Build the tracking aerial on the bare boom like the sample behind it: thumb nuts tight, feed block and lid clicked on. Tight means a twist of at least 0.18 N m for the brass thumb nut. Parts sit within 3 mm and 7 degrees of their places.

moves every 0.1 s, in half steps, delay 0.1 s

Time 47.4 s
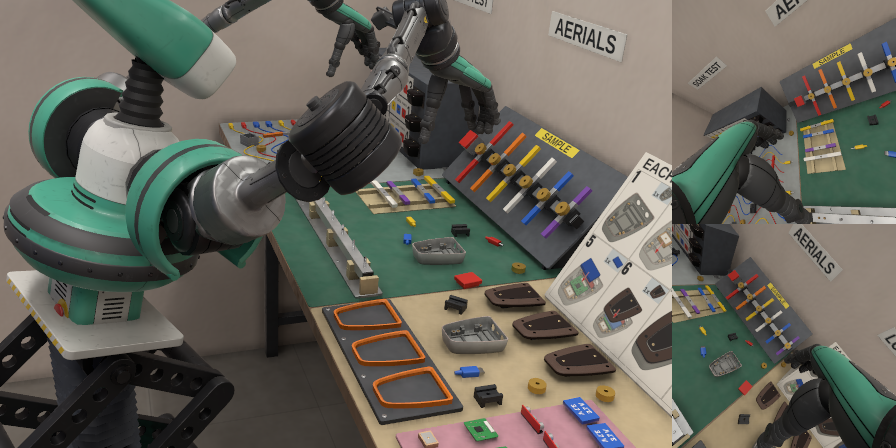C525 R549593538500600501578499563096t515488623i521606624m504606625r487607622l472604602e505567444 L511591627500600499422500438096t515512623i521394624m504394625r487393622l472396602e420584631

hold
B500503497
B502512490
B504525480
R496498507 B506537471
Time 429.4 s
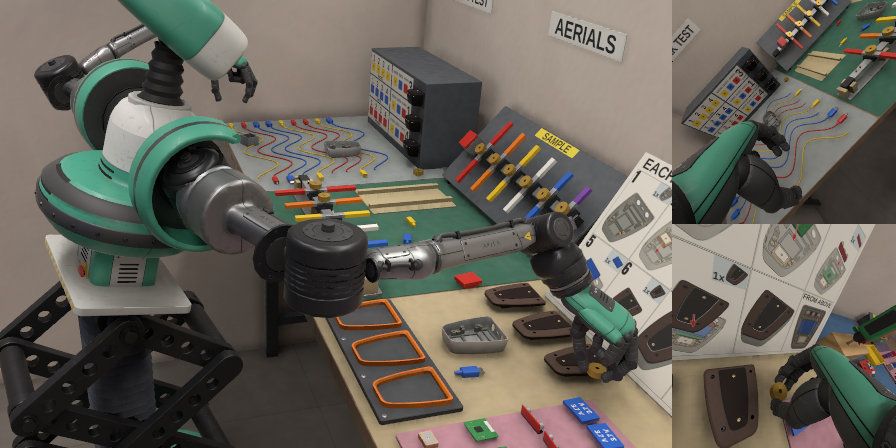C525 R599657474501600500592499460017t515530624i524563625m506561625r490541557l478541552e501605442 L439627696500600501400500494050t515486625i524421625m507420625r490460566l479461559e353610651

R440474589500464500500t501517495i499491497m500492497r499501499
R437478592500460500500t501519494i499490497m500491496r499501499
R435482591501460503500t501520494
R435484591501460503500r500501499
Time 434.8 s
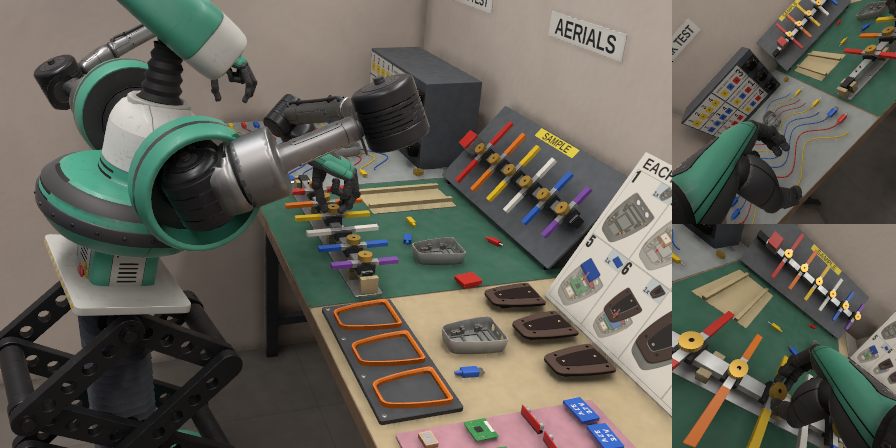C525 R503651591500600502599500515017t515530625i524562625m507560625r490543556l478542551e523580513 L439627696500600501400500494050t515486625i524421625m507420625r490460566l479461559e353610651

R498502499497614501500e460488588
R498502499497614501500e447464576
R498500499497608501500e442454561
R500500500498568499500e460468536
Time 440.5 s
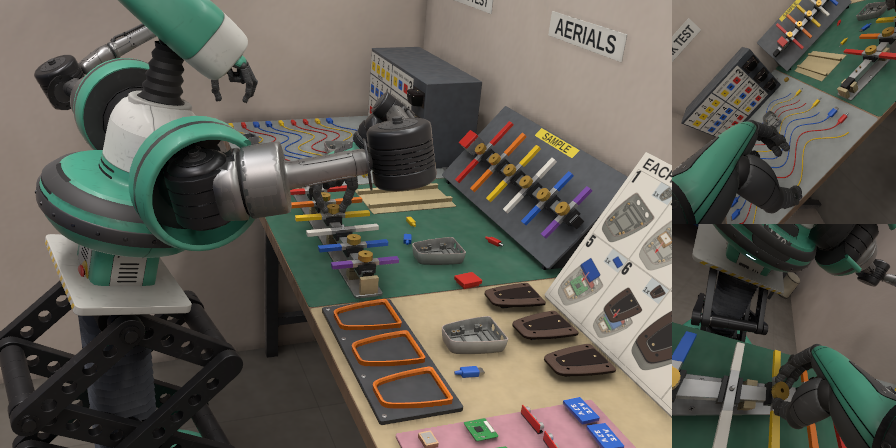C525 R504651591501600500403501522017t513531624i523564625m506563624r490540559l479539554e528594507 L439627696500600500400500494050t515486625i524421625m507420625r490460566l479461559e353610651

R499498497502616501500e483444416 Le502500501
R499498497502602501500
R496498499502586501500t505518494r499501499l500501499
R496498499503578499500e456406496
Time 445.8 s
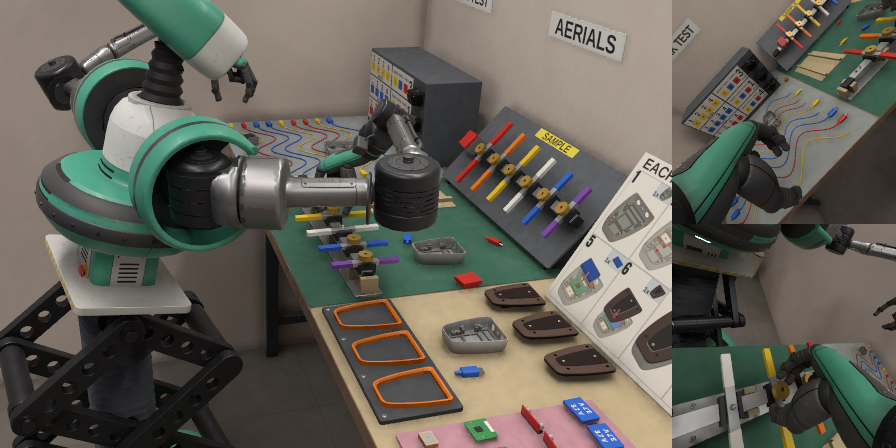C525 R504651591500600501406499534034t515522624i524571625m506571626r490540566l479539560e529605503 L439627696500600501400500494050t515486625i524421625m507420625r490460566l479461559e353610651

R499502502499382497500
R499502502499382497500e470482602
R499502504499380497500e463452586
R499500502500392496500e462432571
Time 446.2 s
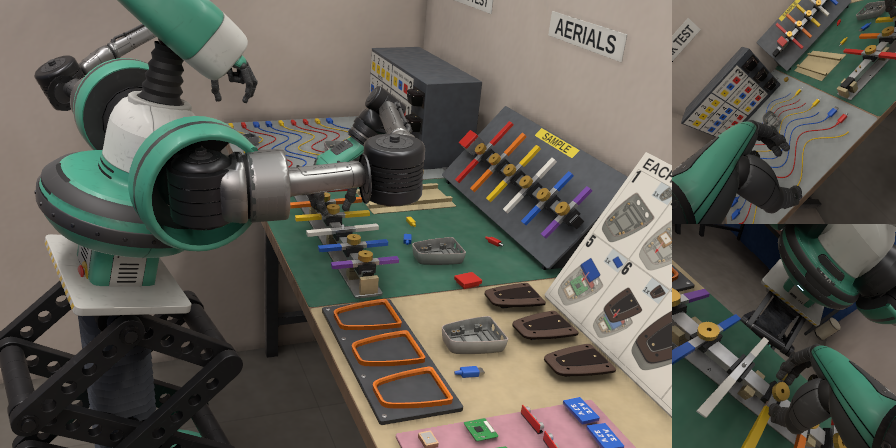C525 R503651591498600501413499450034t515522624i524571625m506571626r490540566l479539560e525604524 L439627696500600501400500494050t515486625i524421625m507420625r490460566l479461559e353610651

R500498500500434496500
hold
hold
hold
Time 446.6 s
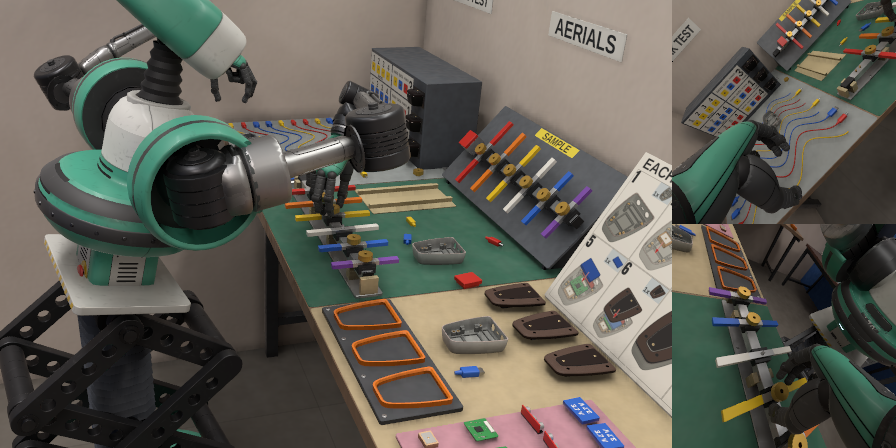C525 R503651592499600501449500414034t515522624i524571625m506571626r490540566l479539560e520596533 L439627696500600501400500494050t515486625i524421625m507420625r490460566l479461559e353610651

R500500500499502497500t500503500i500497500m500496500
R500500500501506498500t500508500i500492500m500491500
R500500500500510500500t500504500i500496500m500497499
R502498501500516500500t500506499i499498500m500497499r500500499l500500499e502494494
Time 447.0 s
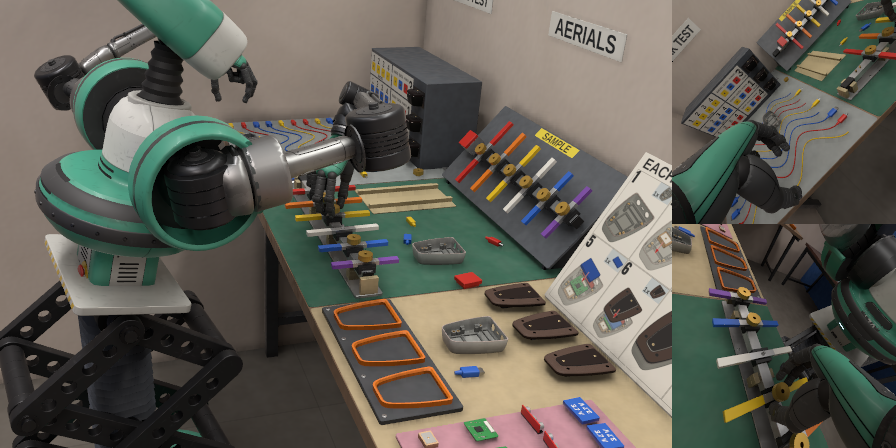C525 R503652592500600501447501415027t515525624i524568625m506567626r490540566l479539560e520596533 L439627696500600501400500494050t515486625i524421625m507420625r490460566l479461559e353610651

R502498501500530500500t501510497i499497498m500495497r500500497l500500497
R501500498500548500500t502518495i499491498m500490497l501500497
R501500498500578500500t501513496i499493498m500491497r500500497e521502450
R501498498500604500500t501509498i499495499m500494498r500500497l501501498
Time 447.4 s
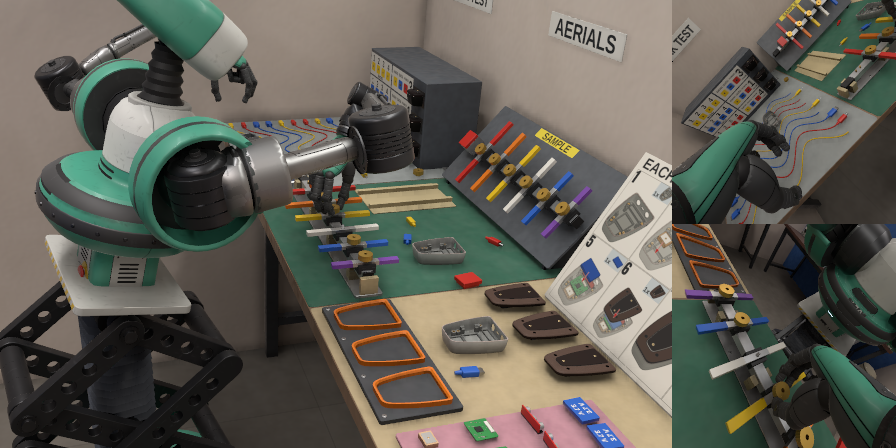C525 R503652592500600501430500429018t515531623i524565624m506565625r490540563l479539557e522596530 L439627696500600500400500494050t515486625i524421625m507420625r490460566l479461559e354610651

R501500496500616500500t501511497i499495499m499493498l501500498e529496408
R501500498502618501500t502513496i499494498m499492497r500500497l500500498
R501500498502618501500t502516495i499493498m500491497r500500497l500500498e515482388
R501500498502620501500t502515495l500500498
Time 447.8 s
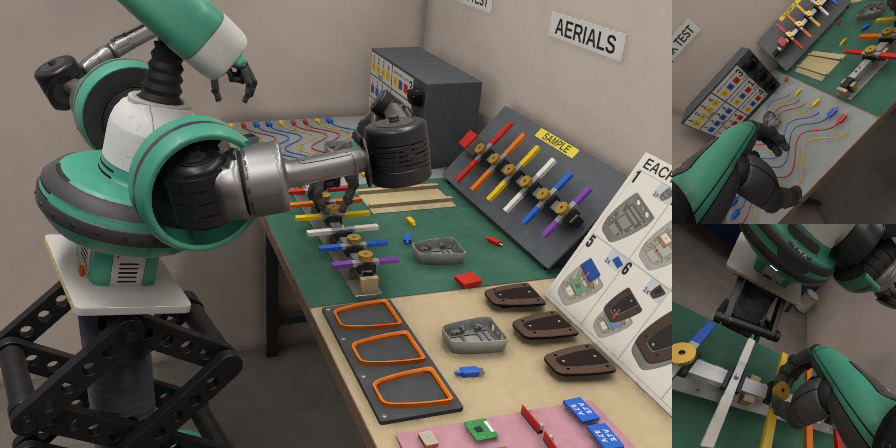C525 R504651591501600500400501501018t515532623i524564625m506565625r490540560l479540555e527595512 L439627696500600500400500494050t515486625i524421625m507420625r490460566l479461559e353610651

R501498498500620500500t501516495i499491498m500490497r500501498l500501498e494462399
R501500498502616501500l500501498e483444416
R500500500503602499500
R500498500503586499500i498491497m500490496r499501499l500501499
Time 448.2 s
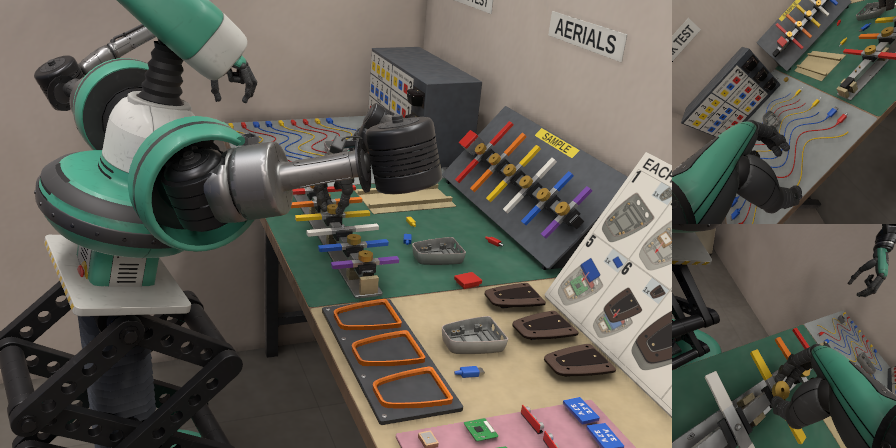C525 R504651591500600500436500577017t515532623i525564625m506564625r490540558l479541552e526587492 L439627696500600500400500494050t515486625i524421625m507420625r490460566l479461559e353610651

R498500499502576501500e457406494
R500500500500568500500
R500500500498562499500i498492498r500502499e444406530
R498500499500556500500e462440526
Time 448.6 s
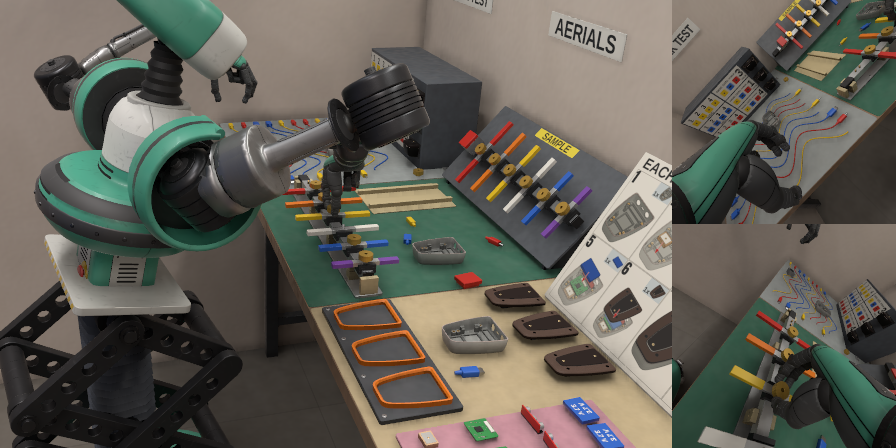C525 R503651591500600501488499599017t515532623i524563625m506564625r490541557l478542551e517568491 L439627696500600500400500494050t515486625i524421625m507420625r490460566l479461559e353610651

R499500497500556500500t501511497i498495499m500494498e488482515
R500500500500566500500e517520511
R499502502500584500500e534544524
R501500503500600500500t501512496i499493498m499492497
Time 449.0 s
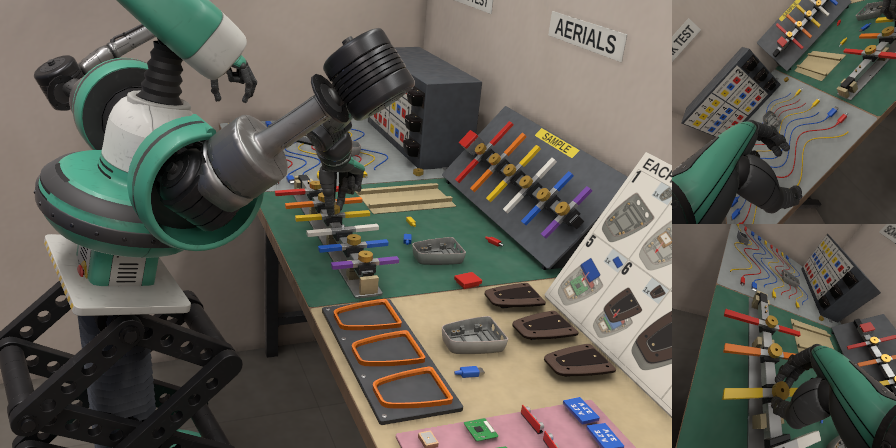C525 R503651591500600500531500595018t515531624i524564625m506564625r490543556l478542551e514563494 L439627696500600501400500494050t515486625i524421625m507420625r490460566l479461559e353610651

R501500503500610500500t502515495
R501500503500616500500t502517494i499491497m500491496
R499500502500620500500e470490613
R499500502498620499500
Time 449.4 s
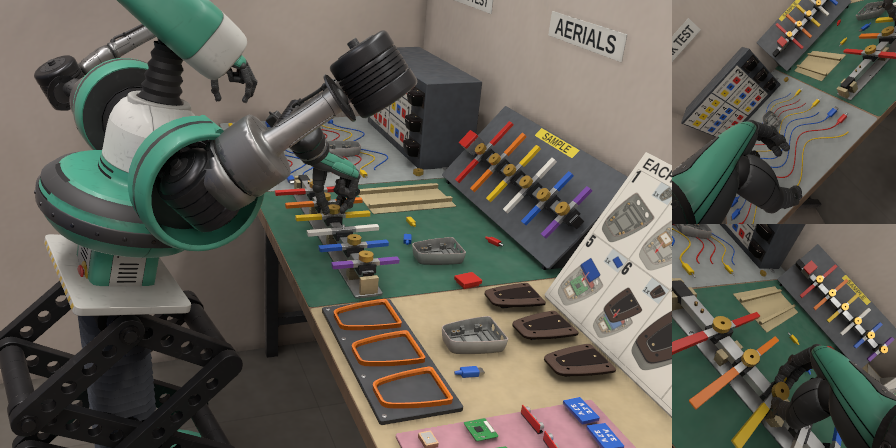C525 R503652591500600501588500547017t515531624i524563625m506563625r490543556l478542551e515564510 L439627696500600501400500494050t515486625i524421625m507420625r490460566l479461559e353610651

R499500502498620499500t502518494i498493498e467508599
R499500502499620502500
R501500503499620502500e480526569
R499500502497604501500
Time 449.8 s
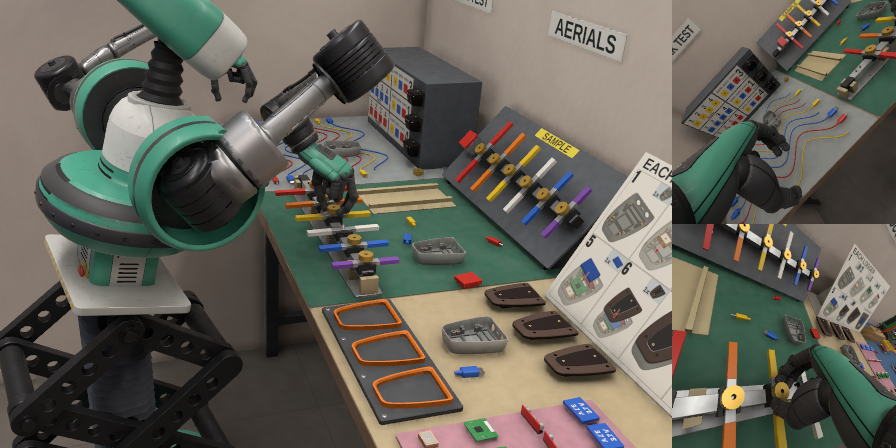C525 R503652592500600501592500462017t515531624i524563625m507563625r490543556l478542551e508566530 L439627696500600501400500494050t515486625i524421625m507420625r490460566l479461559e353610651

R500500500497562501500
R500500500499522502500
hold
hold
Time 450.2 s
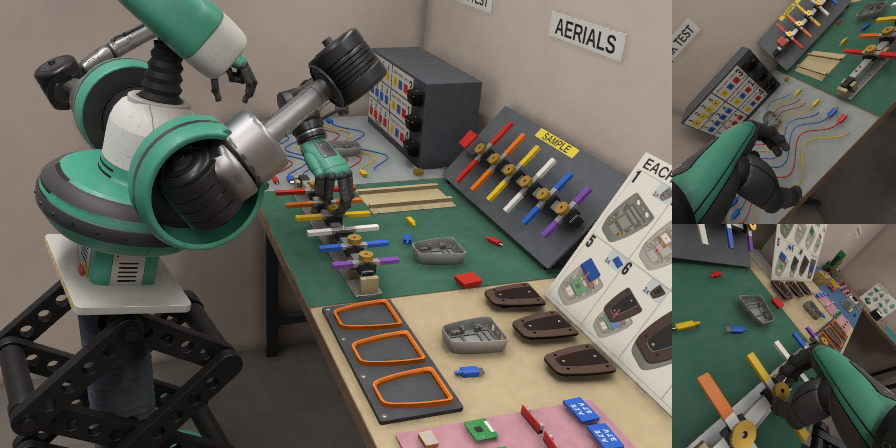C525 R503652592501600500564500423017t515531623i524563625m507564625r490543556l478542551e507570537 L439627696500600501400500494050t515486625i524421625m507420625r490460566l479461559e353610651

hold
R500498500500494500500t503516495i499493498m499492497
R498498499500486500500t501507498i499497499m500496499
R498496499500464500500t500499500i500501500m501500500
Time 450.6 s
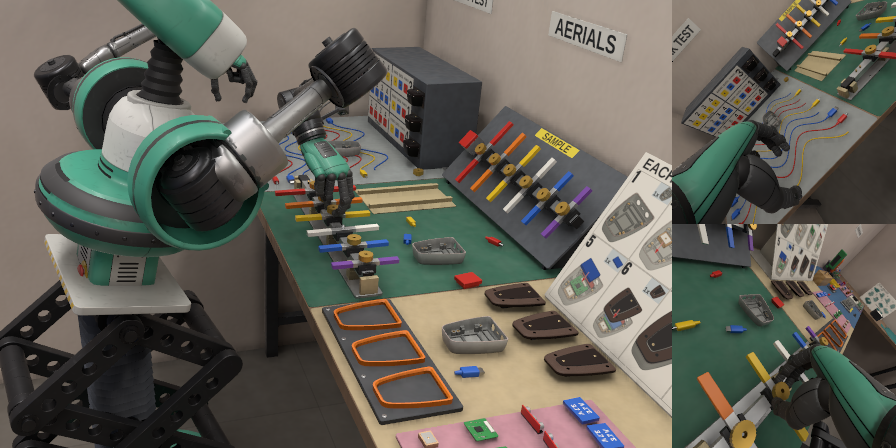C525 R503652592500600500565500424017t515531623i524563625m506564625r490543556l478542551e507570537 L439627696500600501400500494050t515486625i524421625m507420625r490460566l479461559e353610651

R498496499500440500500i500501500m501501500
R500496500500412500500t499498500i500501500m500502500e509474454
R500496500500392500500t499498500i500502500m500502500
R499498497500384500500t499496500i500504500m500503499e525480418
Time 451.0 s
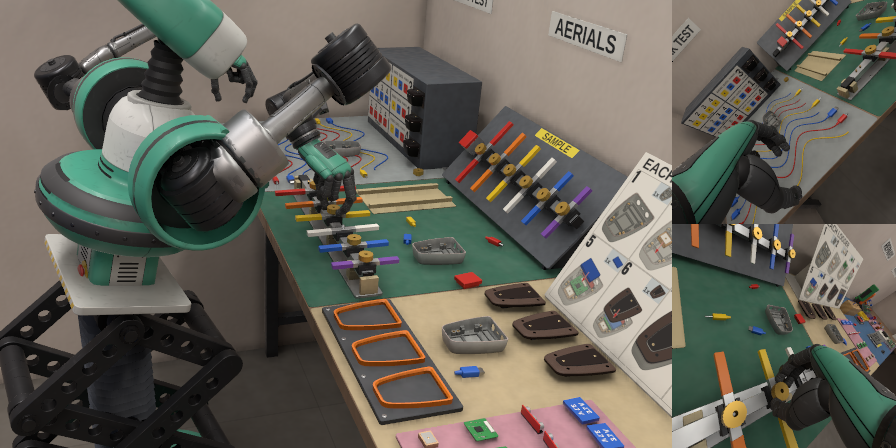C525 R503651592500600501590500457021t515529624i524565625m507566626r490543556l478542551e508566531 L439627696500600501400500494050t515486625i524421625m507420625r490460566l479461559e353610651

R500500496500384500500t500494500i500505500m500505500r500499502l501498502
R500500496500384500500i500504500r500498506l501497503e534502393
R499500497499384502500r500499504l500498506
R499500497501386503500t500499501e530530387
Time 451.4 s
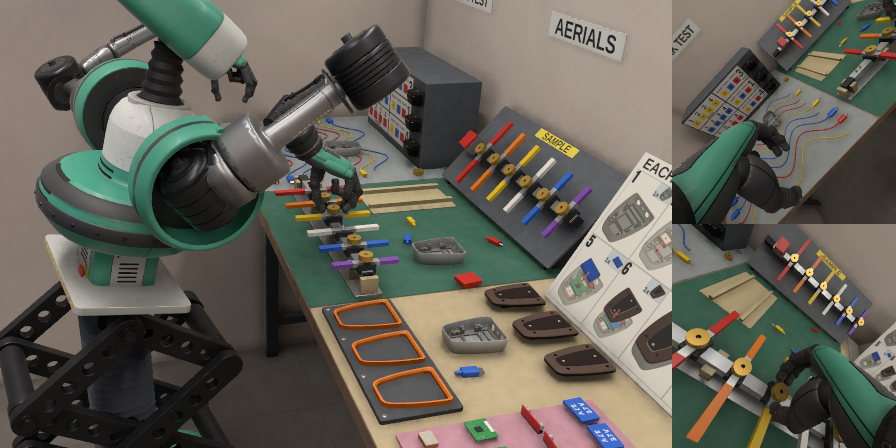C525 R503651591501600500592499540032t515523624i524570625m507570625r490542559l479540553e514564512 L439627696500600500400500494050t515486625i524421625m507420625r490460566l479461559e353610651

R501502496502390501500r500500502l500500503e520528398
R503500497502404501500l501500502e506516427
R503498499502420501500r500500502l501500502
R502498501501430503500r500500502
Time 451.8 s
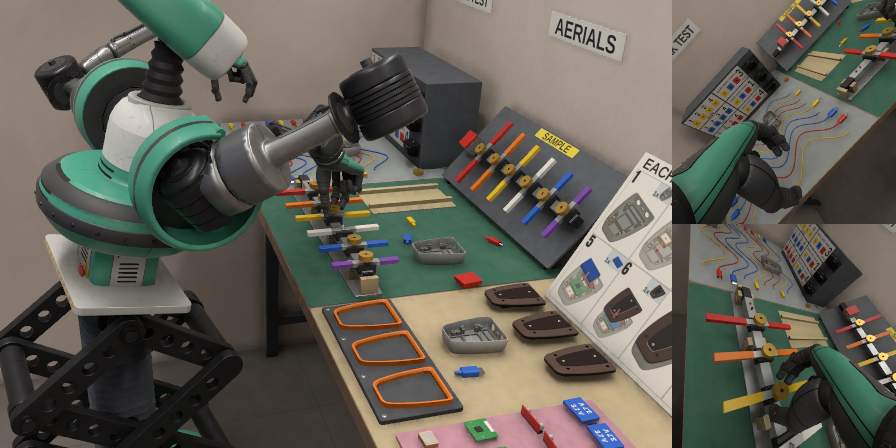C525 R503651591501600500536500593034t515522625i524571625m507571625r490541562l478539558e518569493 L439626696500600501400500494050t515486625i524421625m507420625r490460566l479461559e353610651

R504500501501432503500r500500502e526560471
R504500501500430500500r500500502e540598474
R503502499500428500500e538616489
R503502499500422500500r500499501e532614506
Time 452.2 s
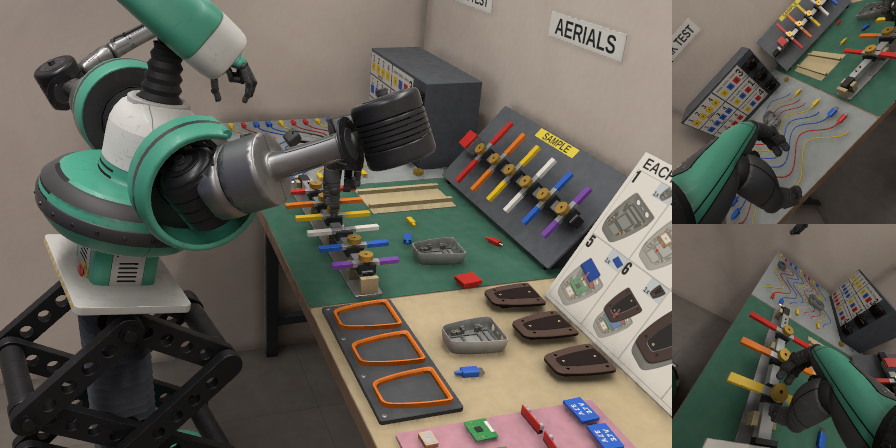C525 R503651591500600501485499599034t515522625i524571625m507571625r490541565l479539559e523581487 L439627696500600500400500494050t515486625i524421625m507420625r490460566l479461559e353610651

R502502501500408500500r500499501e525606535
R502500501501394498500
R500500500500386500500
R499498502500382500500
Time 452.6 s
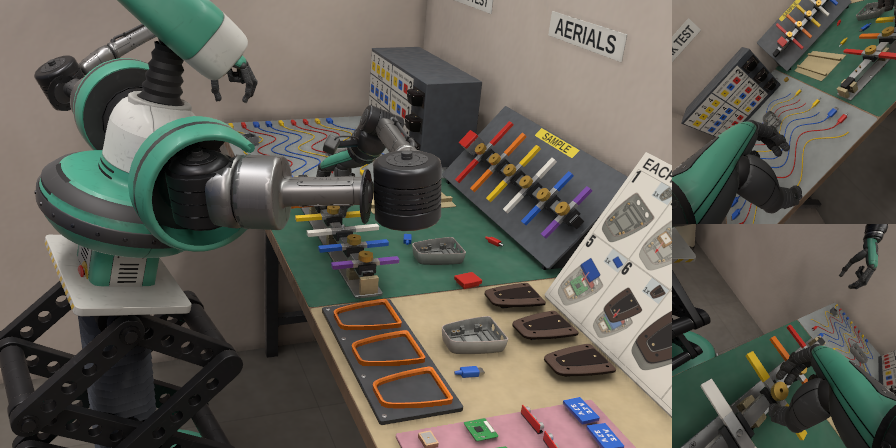C525 R504651591500600500428500569034t515522625i524571625m507571625r490540566l479539559e529602493 L439626696500600501400500494050t515486625i524421625m507420625r490460566l479461559e353610651

R499500504500382500500e493512609
R499502502500382500500e484490609
R501502503501382498500
R499502502499382497500e470482600
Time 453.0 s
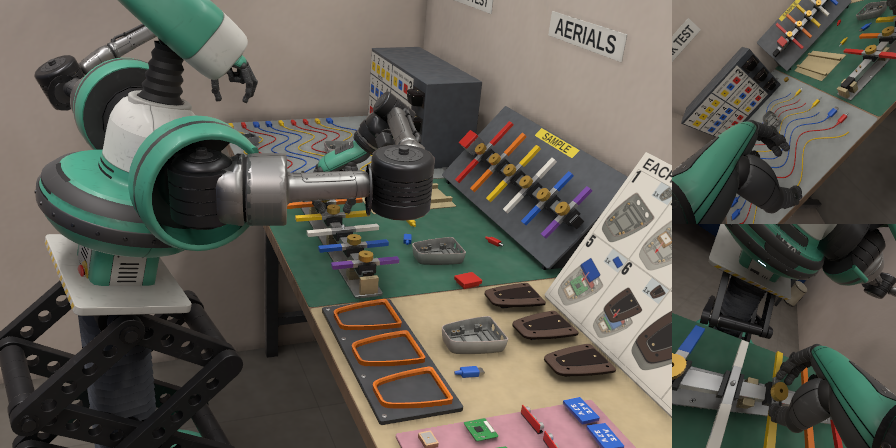C525 R504651591499600501400499491034t515522625i524571625m507571625r490540566l479539559e528605514 L439627696500600501400500494050t515486625i524421625m507420625r490460566l479461559e353610651

R499502502500382496500e465450587
R499500502500392496500e463432569
R502498501500434496500
R503500499499476497500
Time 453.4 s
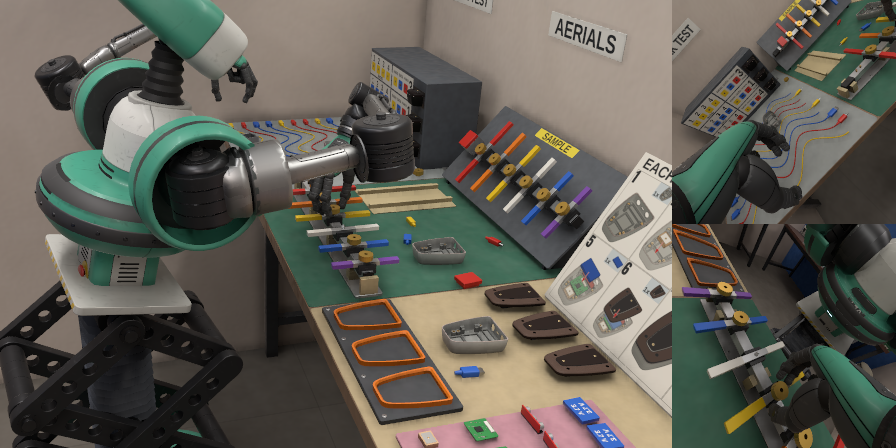C525 R503651592499600501440500420034t515522625i524571625m507571625r490540566l479539559e521597532 L439627696500600501400500494050t515486625i524421625m507420625r490460566l479461559e353610651

hold
hold
R500498500501504498500t500505500i500497500m500496500
R498498499501506498500t500510500i500491500m500491500
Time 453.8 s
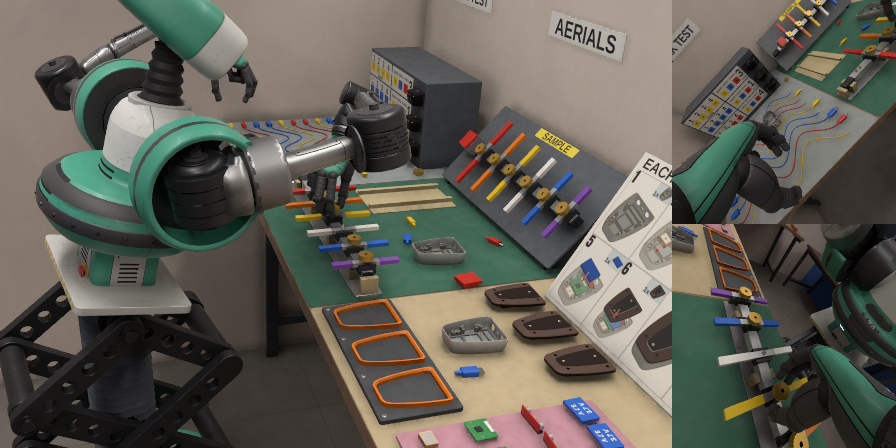C525 R504652591499600501449500414034t515522625i524571625m507571625r490540566l479539559e520596533 L439627696500600501400500494050t515486625i524421625m507420625r490460566l479461559e354610651

R500500500500510500500t500503499i500499500m500499499
R500500500500516500500t501509497i499496499m500496498r500500499l500500499e501496496
R502500501500530500500t501514495i499494498m499493497r500500497l500500497
R501498498500548500500t502519494i499491497m499490497l501500497
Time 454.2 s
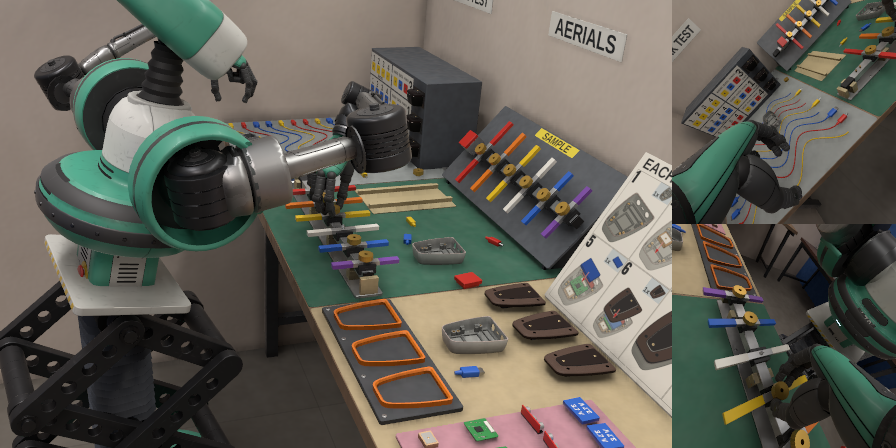C525 R503652592500600501443500418022t515530624i524567625m507567625r490540566l479539559e520596533 L439627696500600501400500494050t515486625i524421625m507420625r490460566l479461559e353610651

R501500498500576500500t502516495r500500497e521500450
R501500498500602500500i498492498r500500497l501501498
R501498496500616500500l500500498e529496406
R501498496502620501500m500493498r500500497l500500498
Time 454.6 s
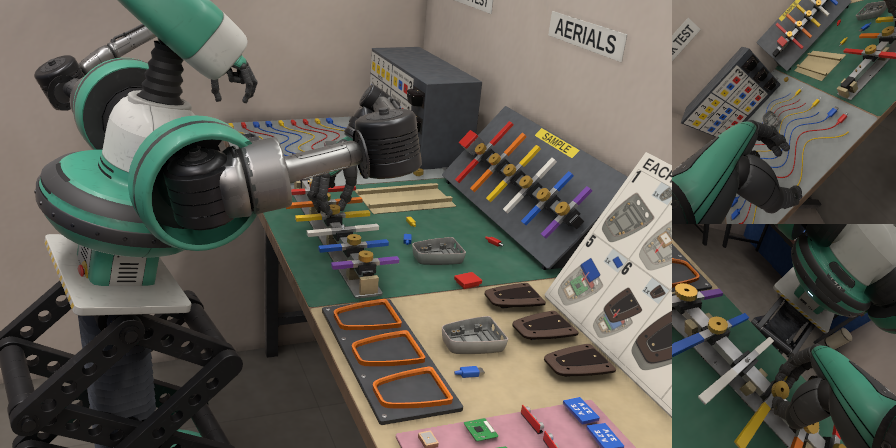C525 R504652592501600500409501458017t515532623i524565625m506564624r490540562l479539556e524596523 L439627696500600500400500494050t515486625i524421625m507420625r490460566l479461559e353610651

R499498497502620501500l500500498e515482388
R499498497502618501500r500501497l500501498
R499500497502618501500e493462401
R498500499502616501500
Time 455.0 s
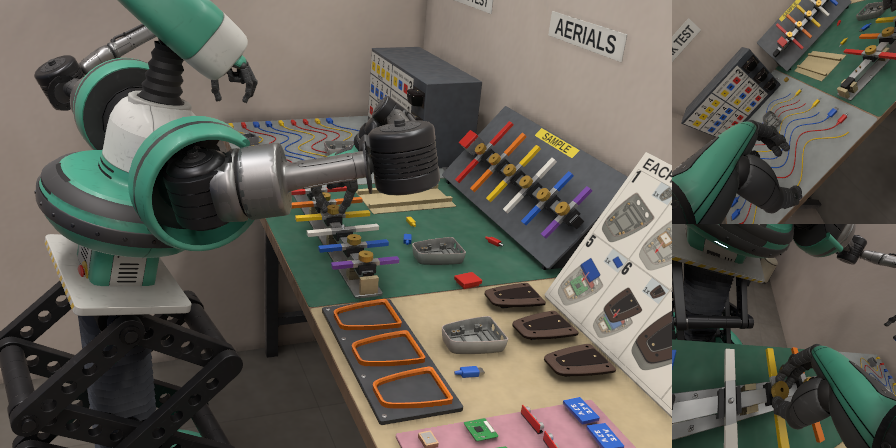C525 R504651591501600500410500543017t515532623i523565625m506564625r490540559l479540553e528593501 L439626696500600501400500494050t515486625i524421625m507420625r490460566l479461559e353610651

R498498499502602501500i499491497r499501498l500501499e475434443
R498498499502586501500
R499498502500576500500e458404497
R499498502500568500500r500502499l500501499
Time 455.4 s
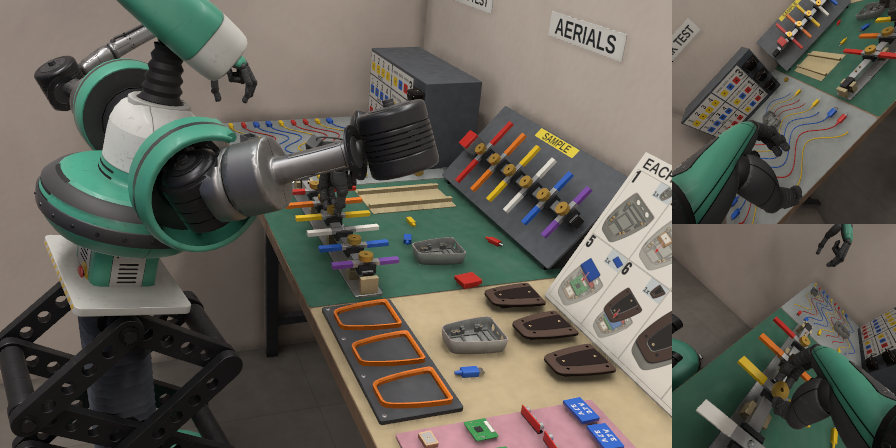C525 R504651591500600501464499593017t515532623i524565625m506564625r490542557l478541552e523580489 L439627696500600501400500494050t515486625i524421625m507420625r490460566l479461559e354611651

R499498502500562500500e446406529
R497500501500558500500e463442524
R497500501500558500500e490484515
R497500501500570500500e519522512
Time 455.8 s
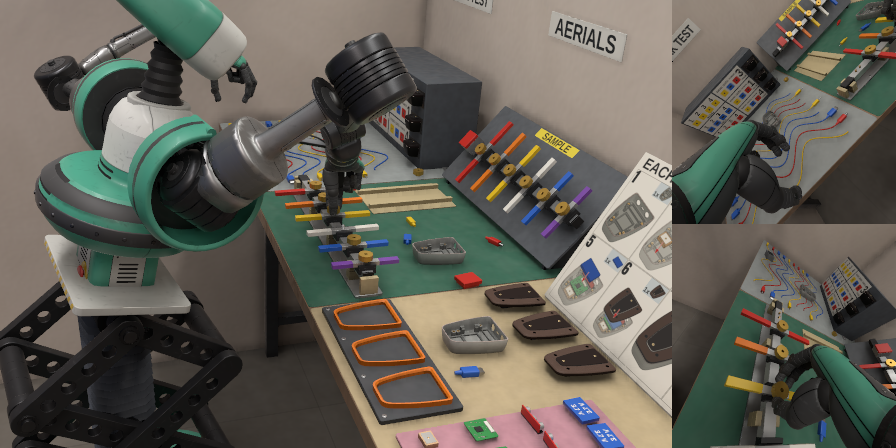C525 R503651591500600500509499600017t515532623i524565625m506564625r490543556l478542551e513562493 L439627696500600501400500494050t515486625i524421625m507420625r490460566l479461559e353610651

R499500502500586500500e535546526
R501500503500600500500
R501500503500612500500
R499498502500618500500e474482612
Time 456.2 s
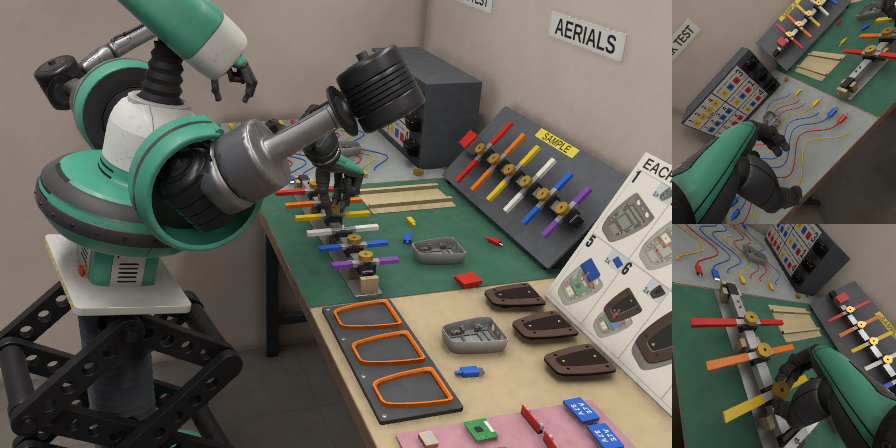C525 R503652591500600501563500578017t514532623i524565625m506564625r490543556l478542551e517567499 L439627696500600501400500494050t515486625i524421625m507420625r490460566l479461559e353610651

R499500502500620500500
R501500503498620499500e464500611
R501500503498622499500
R501500503497622501500e472520586
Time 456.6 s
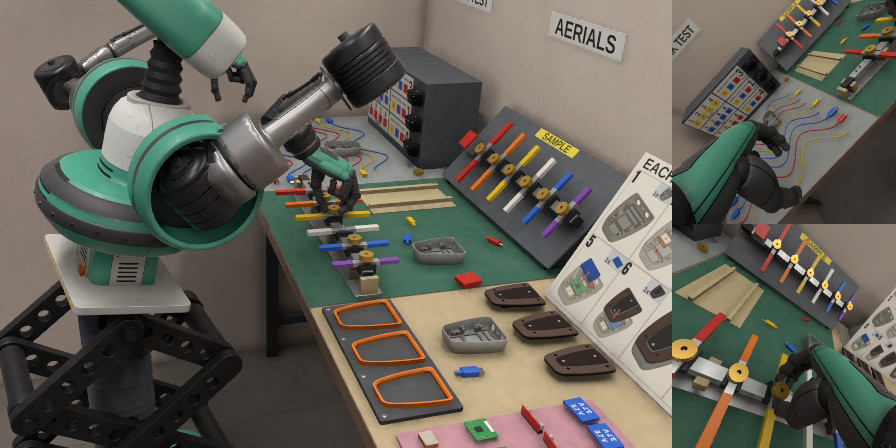C525 R503652591500600501600500503017t514532623i524564624m506563625r490543556l478542551e511564522 L439627696500600501400500494050t515486625i524421625m507420625r490460566l479461559e353610651

R502500501499620502500
R500498500499602502500
R498500499497558501500
Rt504517495i499493498m500493497
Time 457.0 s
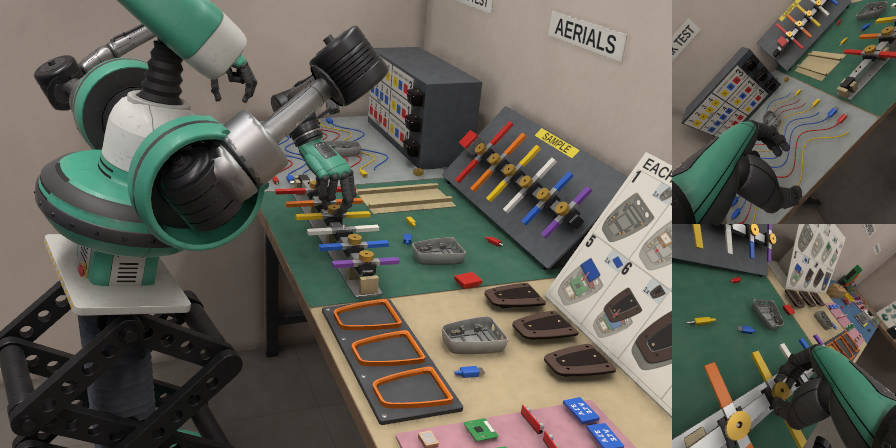C525 R503652592501600502570501428017t514532623i524564624m506564625r490543556l478542551e507569536 L439627696500600501400500494050t515486625i524421625m507420625r490460566l479461559e353610651

hold
hold
R501498498499496502500t502510497i499496499m500496498
R501498498500486500500t500502500i500499500m500499500
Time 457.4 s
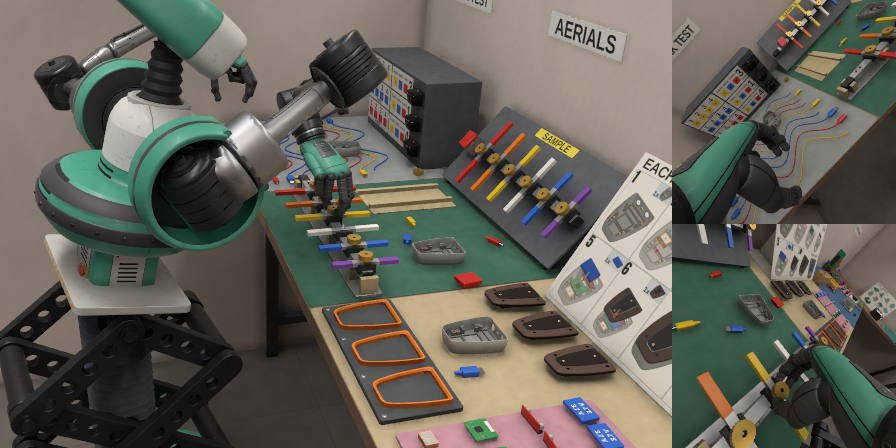C525 R503652592500600500564500423017t514532623i524564625m506563625r490543556l478542551e507570537 L439627696500600501400500494050t515486625i524421625m507420625r490460566l479461559e353610651

R501496498500464500500t499499500i500501500m500501500
R500496500500438500500t499499500i500501500m500502500e504480472
R500496500500412500500t499499500i500502500m500502500
R499498497500394500500t500498499i500503500m500502500e519474434
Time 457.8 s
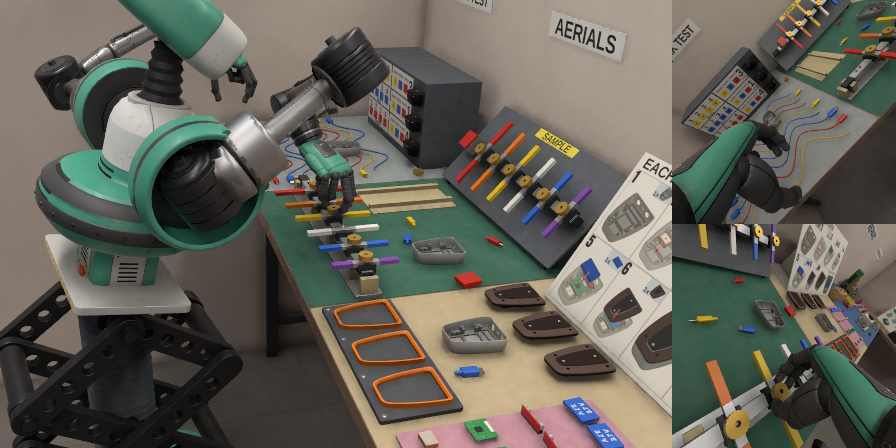C525 R503651592500600500581500442021t514529624i524565625m506565625r490543556l478542551e508568534 L439627696500600500400500494050t515486625i524421625m507420625r490460566l479461559e353610651

R500498496500384500500t500494500i500504500m500505500r500498502l500499502
R500500496500382500500t501494500r500499504l500499503e530490404
R499500497502382501500i500502500r500498507l501498506
R499500497502384501500i500502500l501499504e533516386
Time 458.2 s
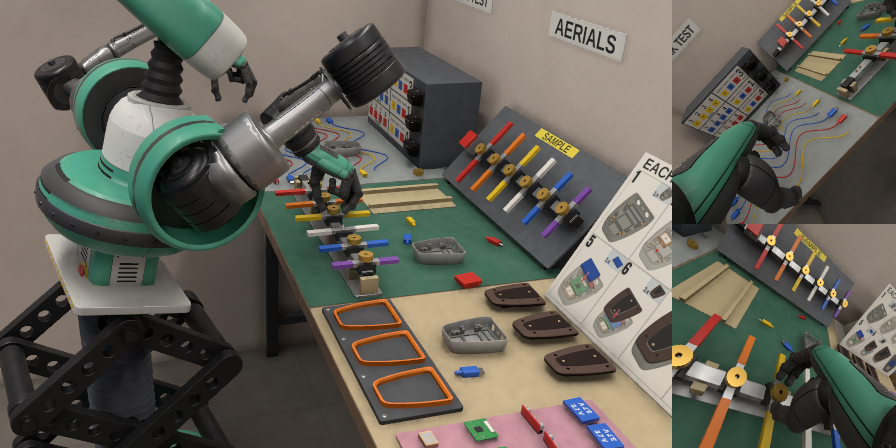C525 R503651591500600500598500520030t514524624i524569625m506570625r490542558l478541552e513564518 L439627696500600500400500494050t515486625i524421625m507420625r490460566l479461559e353610651

R501500498500386500500r500500504l500500502
R501500498500388500500r500500502l500500502e519528400
R501500498502402501500r500500502e506520427
R503498499501420503500
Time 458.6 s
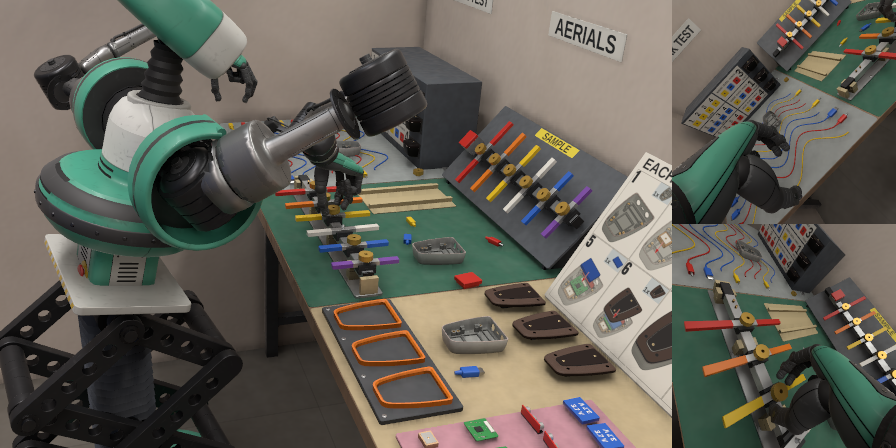C525 R503651591501600500550500586034t515522624i524571625m506571625r490541564l478540557e518569496 L439627696500600501400500494050t515486625i524421625m507420625r490460566l479461559e353610651

R502498501501430503500r500500502l501500501
R501498503502432501500r500499501e525560473
R502500501502430501500e537594476
R503502499500428500500l500499501e537612488
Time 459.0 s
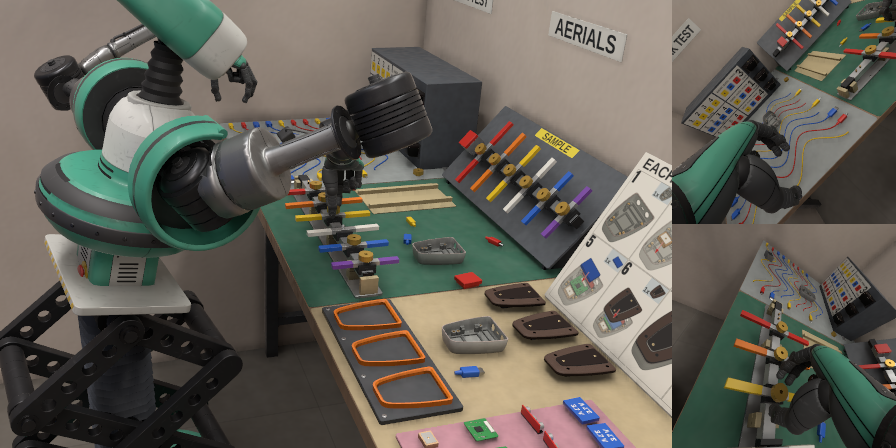C525 R503651591500600501498499600034t515522624i524571625m506571625r490541566l479540559e521576488 L439627696500600501400500494050t515486625i524421625m507420625r490460566l479461559e353610651

R504500500500424500500e531612510
R503502499500408500500e525606531
R503500499500394500500
R501500503500386500500
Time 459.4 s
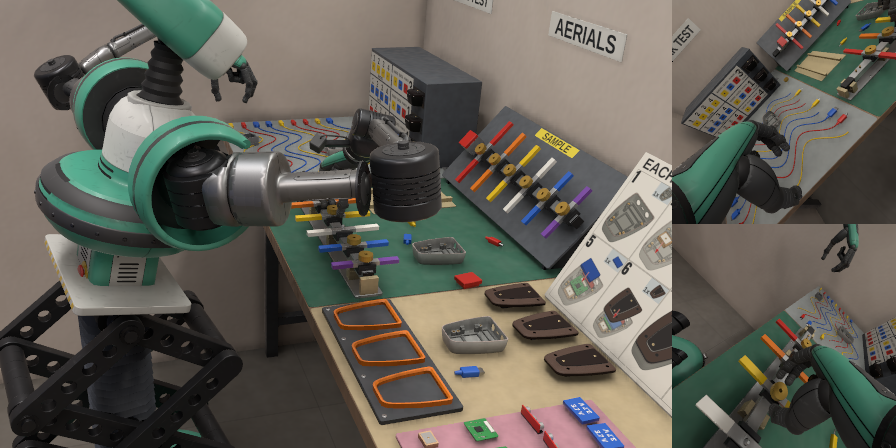C525 R504651591500600500444500583034t515522624i524571625m506571625r490540566l478539559e528599489 L439627696500600501400500494050t515486625i524421625m507420625r490460566l479461559e353610651

R499500504500382500500
R497500503500380500500e493512609
R499500502501382498500e484490609
R499502502501382498500e476482607
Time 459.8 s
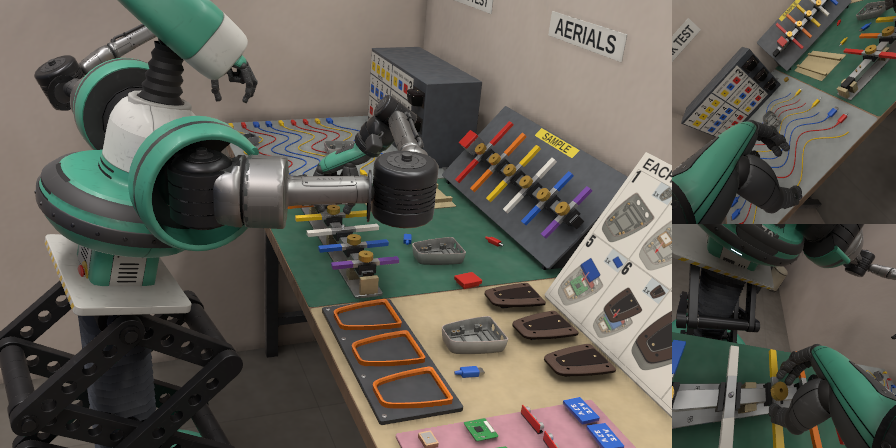C525 R504651591499600501401499512034t515522624i524571625m506571625r490540566l478539559e528606509 L439627696500600501400500494050t515486625i524421625m507420625r490460566l479461559e353610651

R499502502499382497500
R499502502500382496500e465456592
R499500502500392496500e464432567
R502498501500434496500
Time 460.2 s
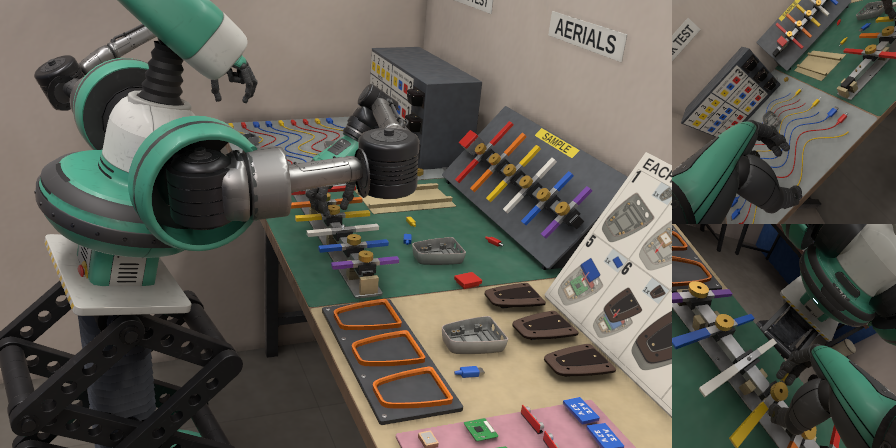C525 R503652592498600501426500433034t515522624i524571625m506571625r490540566l478539559e523602529 L439627696500600501400500494050t515486625i524421625m507420625r490460566l479461559e353610651

R500498500499476497500e489482517
hold
R503500499
Rt500502500i500498500m501498500
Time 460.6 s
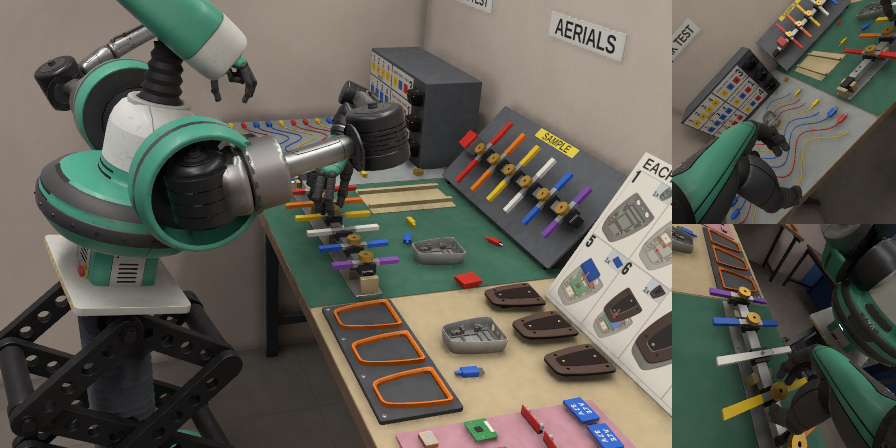C525 R503651592499600501449500414034t515522624i524571625m506571625r490540566l478539559e520595534 L439627696500600501400500494050t515486625i524421625m507420625r490460566l479461559e353610651

R500500500500504500500t500508500i500493500m501492500
R500500500500506500500t500511500i500490500m500489500
R500500500500510500500t500501500i499500500m499500500
R500500500501516498500t501503499i499501500m500499499r500500499l500500499
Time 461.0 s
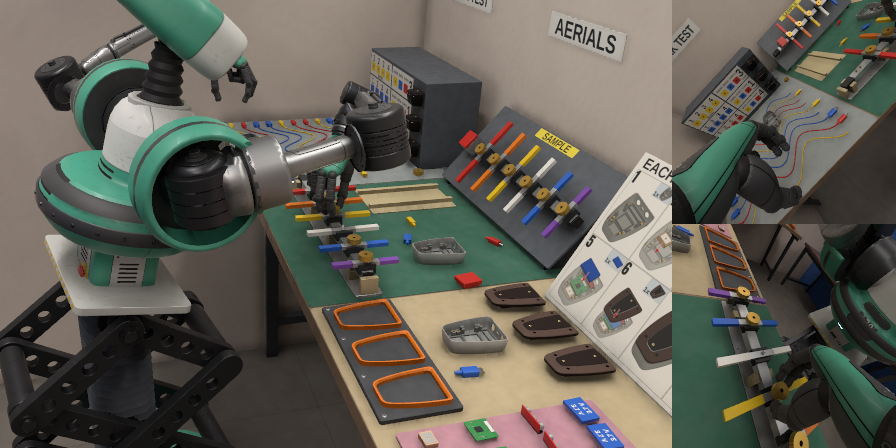C525 R503651592499600500447500415022t515529624i524565625m507565625r490540566l478539559e520596533 L439627696500600501400500494050t515486625i524421625m507420625r490460566l479461559e353610651

R502500501500532500500t501510497i499498499m500496497r500500497l501500497
R503500499500552500500t502517495i499493498m500492497e513500471
R501500498500580500500t501514496i499493498r500500497l501501497
R501498496500604500500t502514496i499491498m500490497r500500497l501501497e528498427
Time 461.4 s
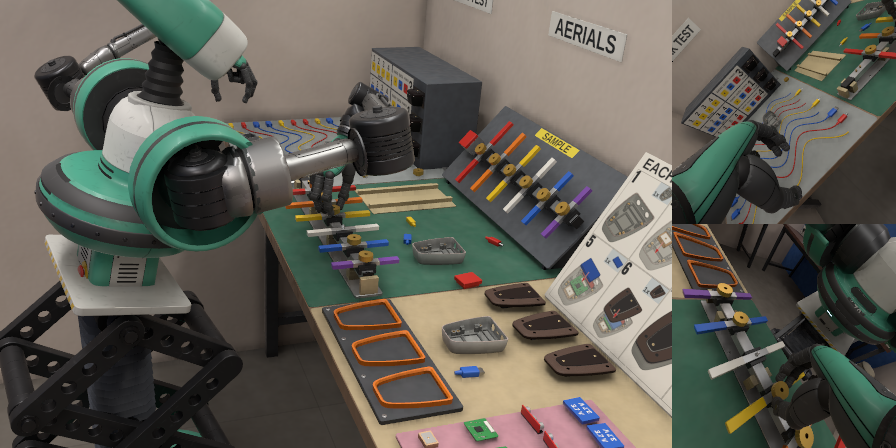C525 R504652592500600501429500430018t515532623i524566625m506565624r490540563l479539557e522596530 L439627696500600500400500494050t515486625i524421625m507420625r490460566l479461559e353610651

R501500496502616501500
R501500498502620501500t502515495i499491498r500500497l500500498e524490393
R501498498500620500500t503515495m499491497l500500498
R501500498500618500500r500501497l500500498e503470392
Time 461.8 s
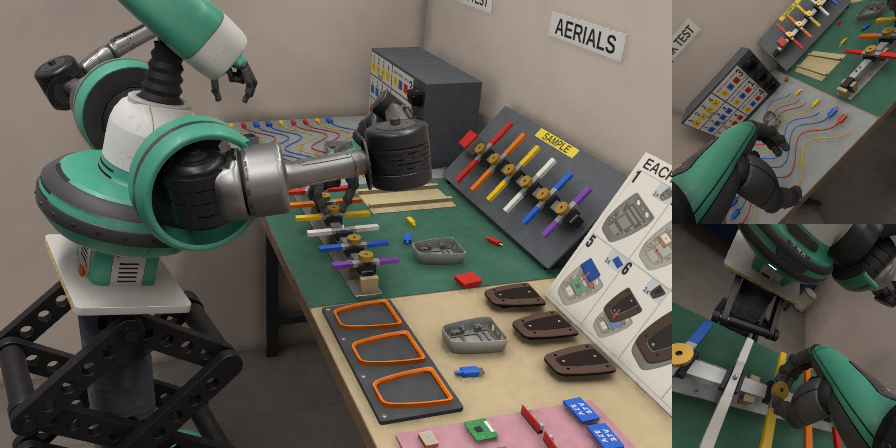C525 R504651591500600501400500503017t515532623i524565625m507564624r490540560l479540554e527595512 L439627696500600500400500494050t515486625i524421625m507420625r490460566l479461559e353610651

R501500498502618501500
R499498497503616499500e483446416
R498498499503600499500m500493497r500501499l500501499e475432443
R498498499502584501500
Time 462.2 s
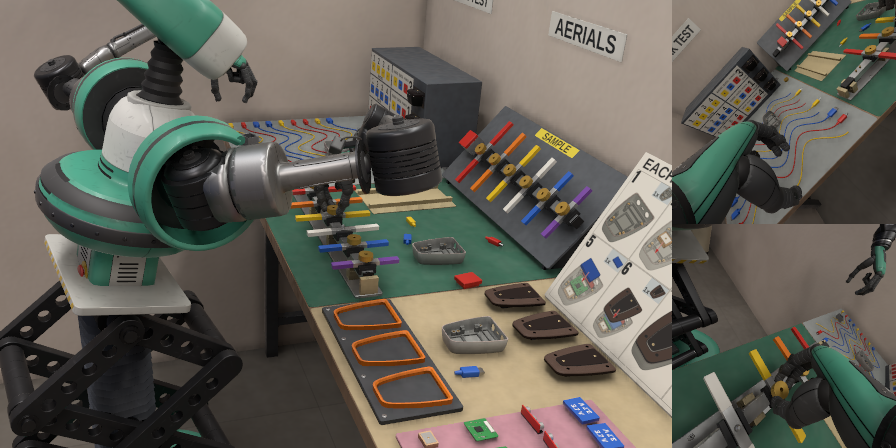C525 R504651591500600500438500578017t516532623i524565625m506563624r490541558l479540552e526587492 L439627696500600500400500494050t515486625i524421625m507420625r490460566l479461559e353610651

R498500499502576501500e458408497
R497498501500568500500r499501499l500501499
R498498499500560500500t501513496i498493498m500495498
R500500500500556500500t501510497i498494498m500496499r499501499e456434530
